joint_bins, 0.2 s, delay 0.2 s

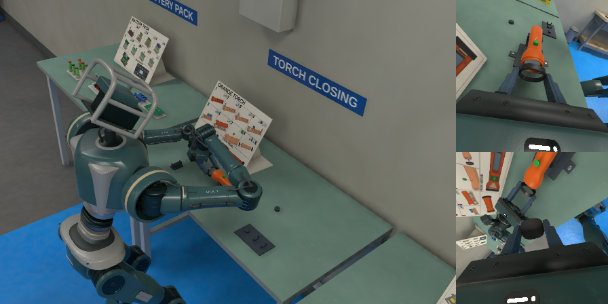R joints 84 30 -74 118 -103 75 -52, 418 17 197, 26 46 -85, -58 -63 -52, 44. L joints 43 32 -45 79 -69 68 -69, 504 61 61, -4 -91 -42, -100 1 8, 52. Torso joints 351. Base. Camera -531 -1260 1339, 53 62 -58, 78 -62 5

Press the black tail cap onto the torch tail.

117 146 139 122 149 118 119 74 128 128 128 128 128 128 128 90 128 128 128 128
